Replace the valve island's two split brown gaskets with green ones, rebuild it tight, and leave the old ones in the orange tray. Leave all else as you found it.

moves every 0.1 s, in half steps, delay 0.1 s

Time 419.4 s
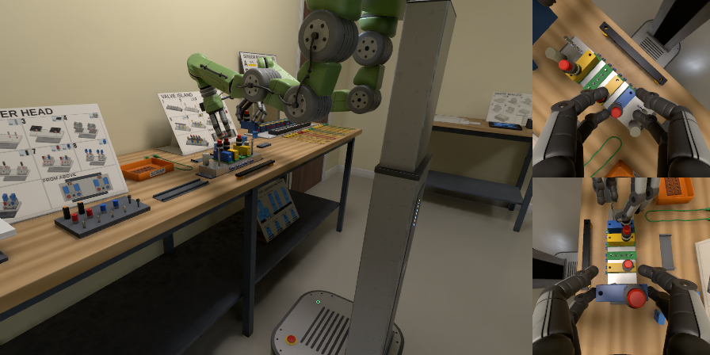C520 R481556574473587458416501554055t518461647i518531646m482544647r482457647e557532561 L462563541533595503507501400037t518527647i518474647m482475646r482525647e499514488

R453498420e479498472 L509516447507596531500t500497500i500502500m500501500r500499500e553528472
R464518440e491492485 L510518444511598531500t500496499i500504499m500503499r500496499e560546455
R479548461e498496488 L509520441515600526500t500499500i500498500m500498500r500502500e557562446
R491568479 L507520440514600519500m500498501
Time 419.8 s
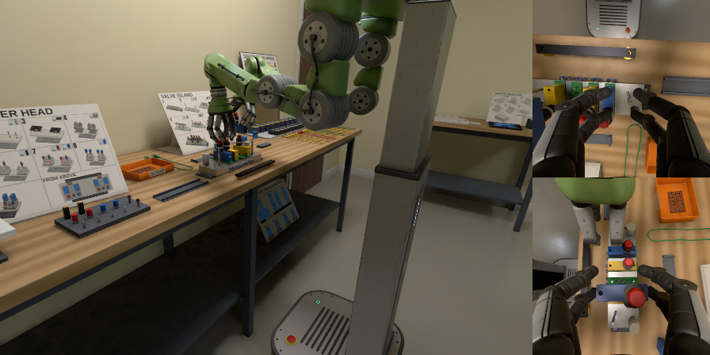C520 R472557560474587458416501554055t518461647i518531646m482544647r482457647e553532555 L463566532511599495448501415030t518524647i518478646m482478646r482522646e510518481

R499578493 L507520442511602511500t500501500
R502570501 L507520442505602504500
R503550503 L505522441500602500500
R502526501 L504522443498600499500
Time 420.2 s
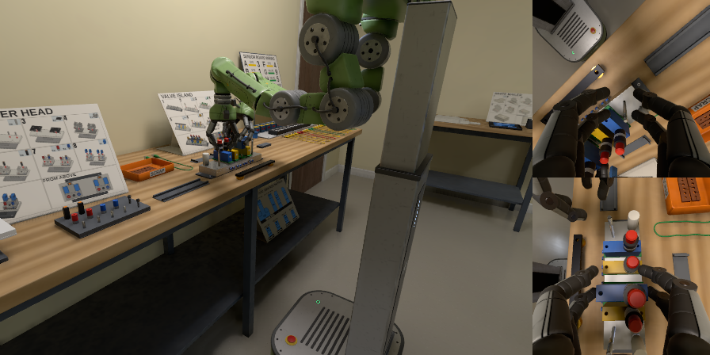C520 R471573557474587458416501554055t518461647i518531646m482544647r482457647e555538553 L464571518500600500401500483032t518524646i518476646m482476647r482524646e520528470

R502508501 L507518447500594500500
L506514453500580500500
L505510467498558499500
L503506482497534501500
